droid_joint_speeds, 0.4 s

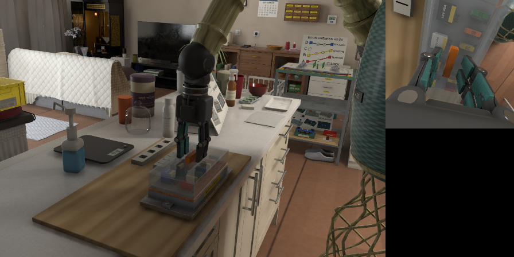R joints 138 -15 31 104 -19 -34 157, 639 143 121, 1 0 -100, -95 32 0, 40. Torso joints 682. Base. Camera 566 990 472, 8 -94 -32, -99 -10 4

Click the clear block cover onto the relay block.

[0.15, 0.08, 0.07, 0.01, 0.05, -0.16, -0.04, 0.65, -0.003, 0.000, 0.000, 0.000]
